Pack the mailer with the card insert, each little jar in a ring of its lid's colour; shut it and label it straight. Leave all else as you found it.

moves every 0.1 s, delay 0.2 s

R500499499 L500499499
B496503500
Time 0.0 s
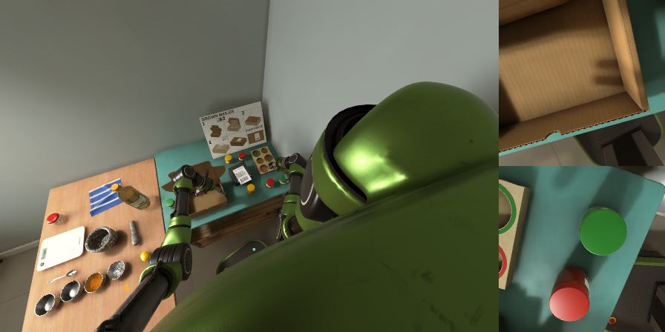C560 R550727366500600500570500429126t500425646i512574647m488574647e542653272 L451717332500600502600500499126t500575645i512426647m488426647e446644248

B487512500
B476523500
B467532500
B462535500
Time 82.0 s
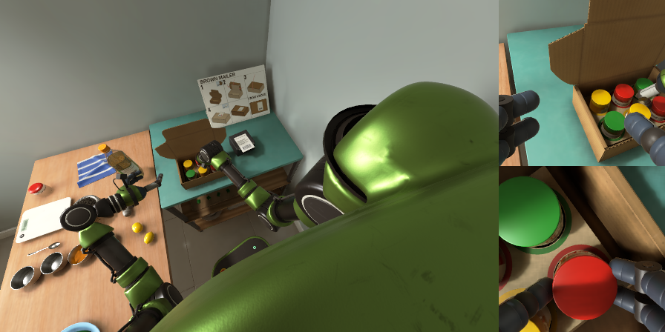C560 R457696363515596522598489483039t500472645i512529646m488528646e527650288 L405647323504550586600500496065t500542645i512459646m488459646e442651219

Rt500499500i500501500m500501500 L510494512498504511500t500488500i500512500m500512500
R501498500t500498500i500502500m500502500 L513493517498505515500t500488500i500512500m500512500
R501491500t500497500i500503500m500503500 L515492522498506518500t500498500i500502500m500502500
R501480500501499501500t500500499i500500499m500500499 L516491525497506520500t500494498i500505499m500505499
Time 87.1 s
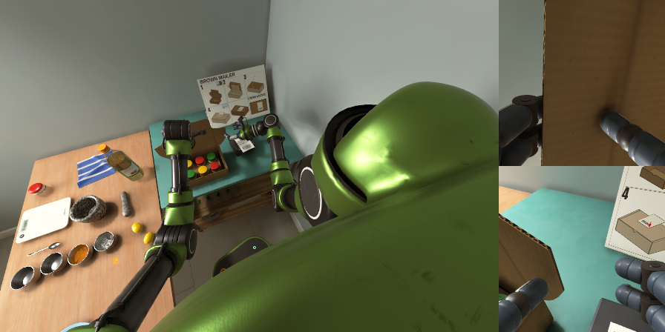C560 R479667400427547550556500583051t500465646i512534647m488533646e539648301 L430643380466545583517589459028t500523645i512478647m488478647e450636262

L503502491520500508500t500490497i500509498m500509498
L503502491520500509500t500491497i500508498m500509498
L502503492520500508500t500491498
L502504493519500508500i500507498
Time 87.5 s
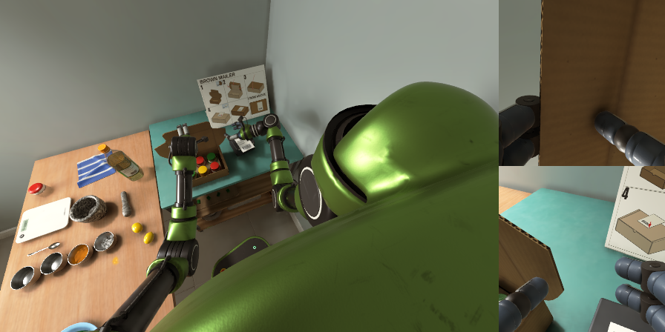C560 R479667400427547550556500583051t500465646i512534647m488533646e539648301 L431644378463524590510597478020t500518643i512481645m488481646e451642252

L502504493519500508500i500507498m500507498
L503505492518500507500
L503507491518500507500t500495498i500504499m500504499
L504512489518500507500t500499500i500501500m500501500
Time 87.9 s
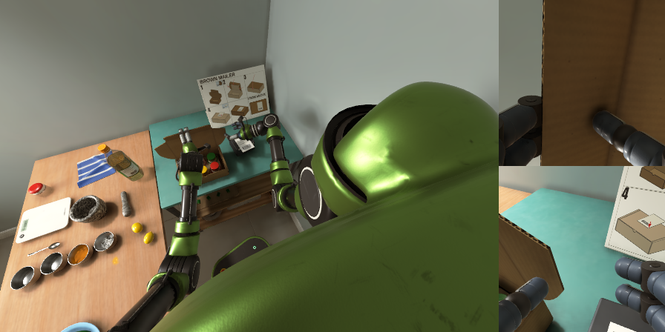C560 R479667401427547550556500583051t500465646i512534647m488533646e539648301 L432645376462501592500600499017t500517644i512483645m488483645e453647241

L505517487516500507500t500501500i500499500m500499500
L505523486512500505500t500503501i500499500m500499500
L505528487t500502500i500502499m500502499
L503530491t500503500i500502499m500502499
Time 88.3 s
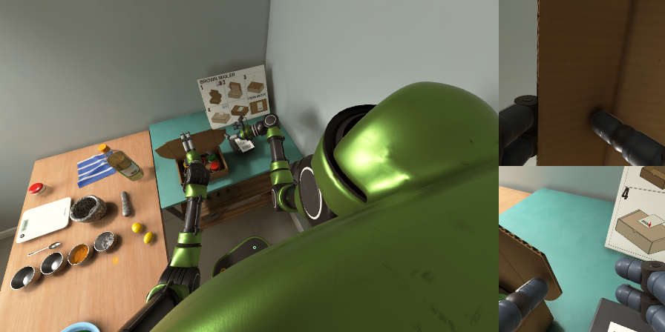C560 R479667401427547550556500583051t500465646i512534647m488533646e539648302 L433648372462479590492598520021t500516643i512479646m488478646e453649233

L501530495m500503499
L499530498500500500500i500504499m500504499
L498530501i500507498m500507498
L498521501i500509498m500509498
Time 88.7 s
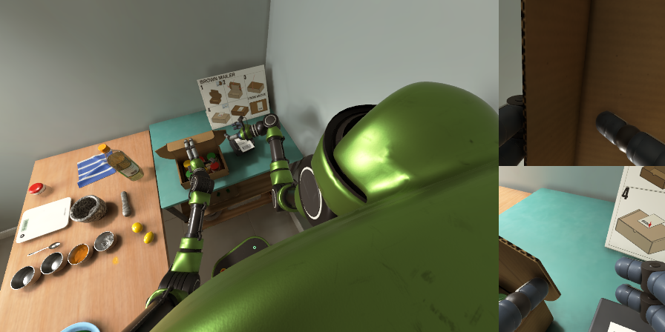C560 R479667401427547550556500583051t500465646i512534647m488533646e539648302 L435658370463475589491597524029t500520644i512474647m488474647e453650230

L498512501i500510498m500510498
Li500511497m500511497
Li500511497m500511497
Lm500510497
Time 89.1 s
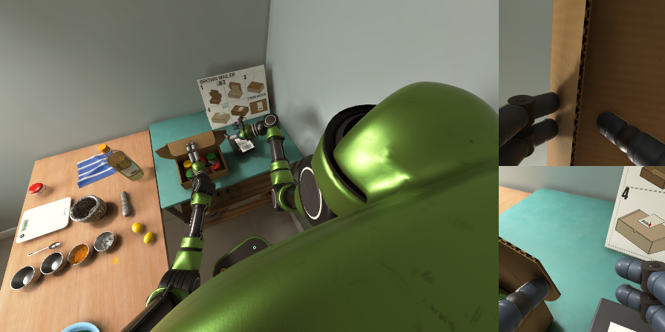C560 R479667401427547550556500583051t500465646i512534647m488533646e539648302 L435663371463474589491597524027t500520644i512476646m488476647e453650231

Li500508498
L499502498
L501501491
L505500483t500502500i500504498m500504498
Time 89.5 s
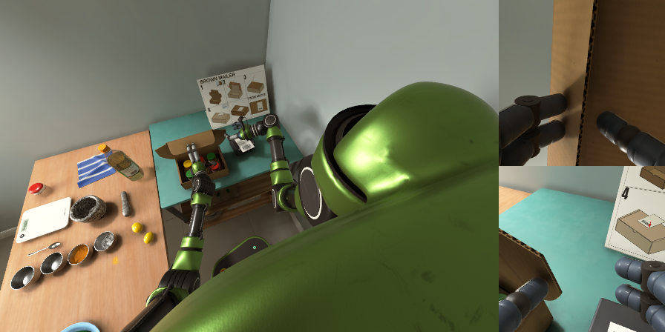C560 R479667401427547550556500583051t500465646i512534647m488533646e539648302 L435664371463474589491597524022t500520644i512481645m488481645e453650231

L507499474499500498500t500512501i500491500m500491500
L508498469499500496500t500513501i500486501m500486501
L501498472497500491500t500511501i500485501m500485501
L493498481496500486500i500488501m500488501
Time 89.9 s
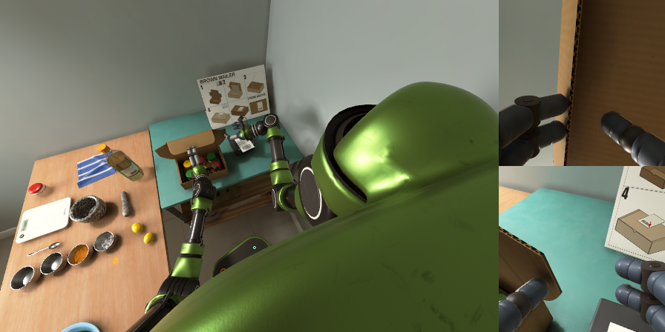C560 R479667401427547550556500583051t500465646i512534647m488533646e539648301 L437664363463476590493597523037t500529644i512475645m488475645e453651223

L484498490495500481500t500503501i500494501m500494501
L480498494494501479500i500498501m500499501
L477498495494501479500i500501501
L476498496494502479500i500501500
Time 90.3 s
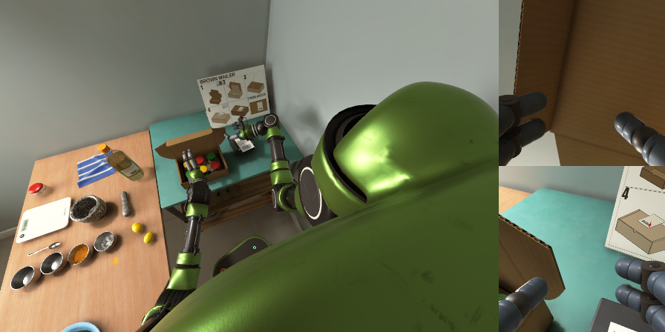C560 R479667401427547550556500583051t500465646i512534647m488533646e539648302 L433664358459490591513598517053t500535645i512465646m488465646e452652218

L474498496494502479500
L473498496494502478500
L472499496495502478500
L471499496495502478500
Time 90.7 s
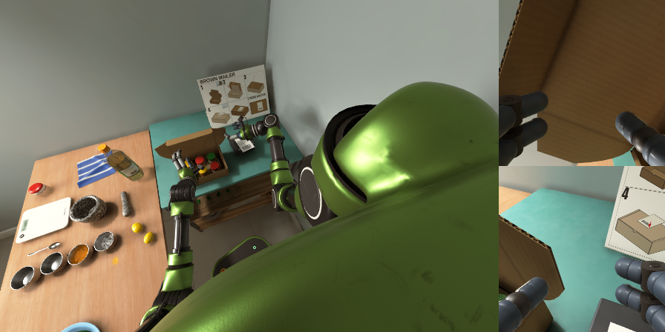C560 R479667401427547550556500583051t500465646i512534647m488533646e539648302 L425664357460505592535593510052t500535646i512466646m488466647e451652218

L470499495495502479500
L470499494495502479500
L470500493496503478500
L470501494496503478500
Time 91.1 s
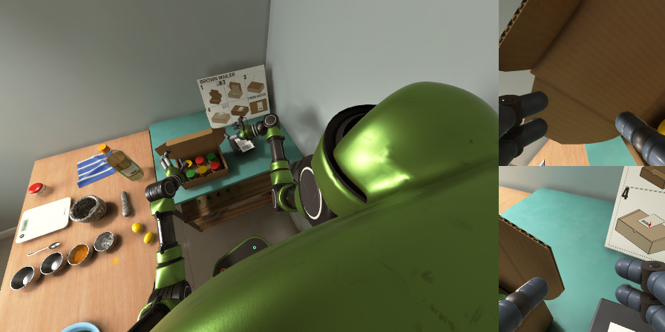C560 R479667401427547550556500583051t500465646i512534647m488533646e539648301 L413664356467523592562578502052t500535646i512466646m488466647e448651223

L471501495496503478500
L471501496496503479500
L473501498496503478500
L474501500496503478500
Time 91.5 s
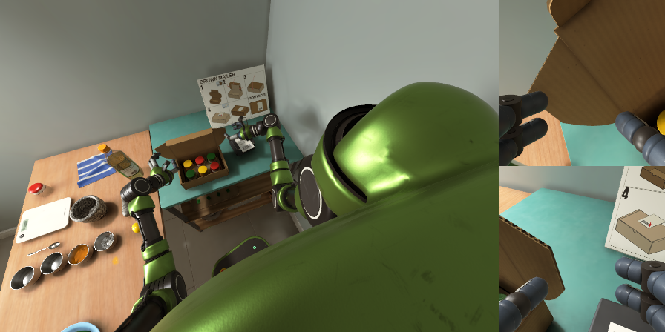C560 R479667401427547550556500583051t500465646i512534647m488533646e539648302 L405665354477534591579561497052t500535646i512466646m488466647e443650227

L475501503497503478500
L477501506497503479500
L480501510496504479500
L482501514496504479500
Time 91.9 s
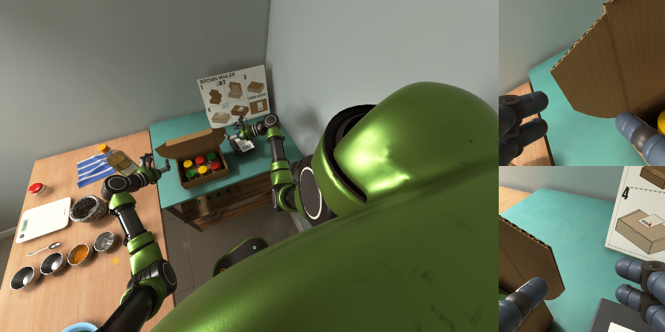C560 R479667401427547550556500583051t500465646i512534647m488533646e539648301 L396666355491542590592538491052t500535646i512466646m488466647e435647234

L484500516496504480500
L487500515497503482500
L490499512497503486500
L494499508498502490500
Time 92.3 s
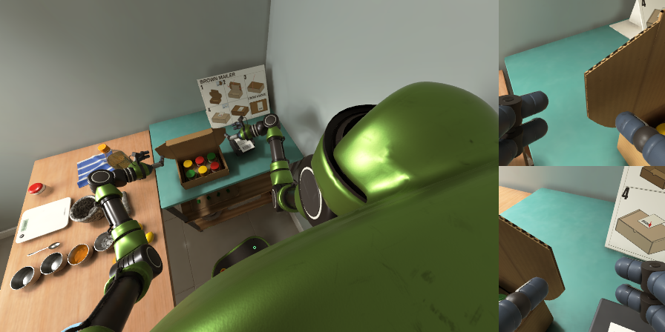C560 R480667400427547550556500583051t500465646i512534647m488533646e539648301 L390667360507546588598512486052t500535646i512466646m488466647e424641244

L497499504499501494500
hold
hold
hold
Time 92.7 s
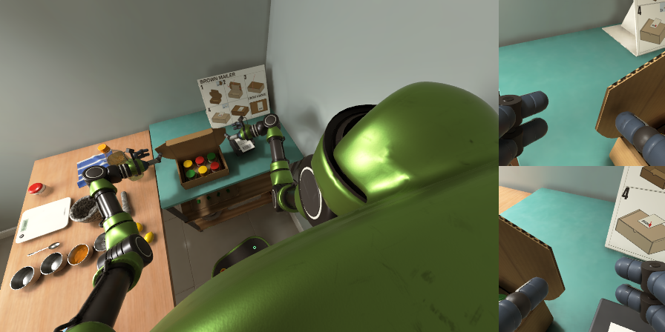C560 R480667400427547550556500583051t500465646i512534647m488533646e540648301 L388667363515547587599500483052t500535646i512466646m488466647e418635250

hold
hold
L501500500
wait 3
R494499497 L505499501
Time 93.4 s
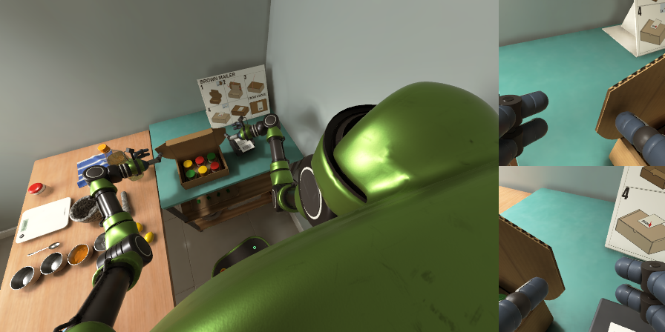C560 R480667400427547550556500583051t500465646i512534647m488533646e539648301 L388667363515547587599500483052t500535646i512466646m488466647e417634251

R488499495 L510499503500501500500
R483499493500499500500 L514499504
R481499492 L516499505
R480499492 L517499506500501500500
R480499492t500504500i500496500m500496500 L518498506t500496500i500504500m500504500
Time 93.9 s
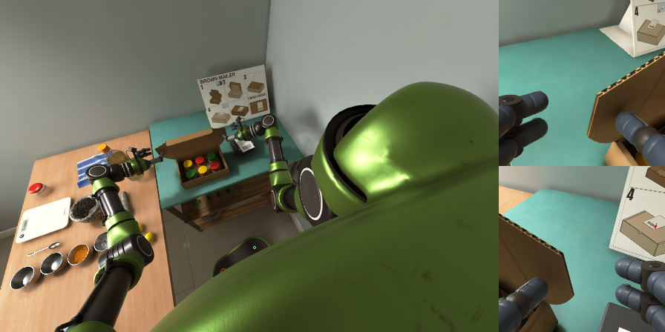C560 R476667399427547549556500583051t500465646i512534647m488533646e539648301 L390667365515547587598500483052t500535646i512466646m488466647e418635251

R482499494t500505500i500495500m500495500 L515498505501501500500t500495500i500505500m500505500
R486499495t500505500i500495500m500495500 L511499503t500495500m500505500
R492499496t500505500i500495500m500495500 L507499501t500495500i500505500m500505500
Rt500505500i500495500m500495500 Lt500495500i500505500m500505500
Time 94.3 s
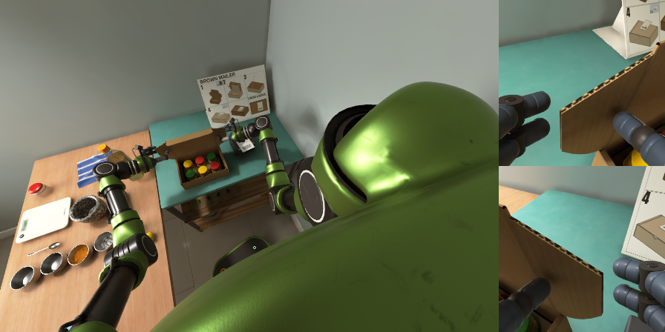C560 R469667397427547549556500583046t500468646i512531647m488531646e537648299 L396667367516547587598500482047t500532646i512468646m488469647e421636252

Rt500505500i500495500m500495500 Lt500495500i500505500m500505500
Rt500505500i500495500m500495500 Lt500495500i500505500m500505500
R500499499t500505500i500495500m500495500 Lt500495500i500505500m500505500
Rt500505500i500495500m500495500 L500500499500499500500t500495500i500505500m500505500
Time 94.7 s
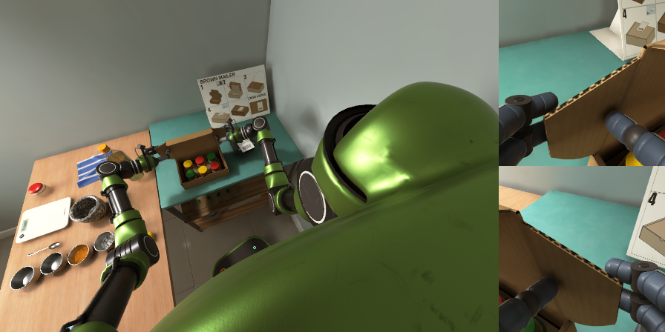C560 R467667396427547549556500583034t500474646i512525647m488525646e537649299 L398667368516547587598500481035t500526646i512474646m488475647e422636252

R501499497500505500500t500500499i500495500m500495500 L501500497500495500500t500495500i500505500m500505500
R501499494500511500500t500499500i500495500m500495500 L503500495500489500500t500495500i500505500m500502500
R502499491500515500500i500495500m500501500 L505499493500485500500t500500499i500505500m500499500
R501498490501516500500i500495500 L505499492500484500500t500500499i500505500
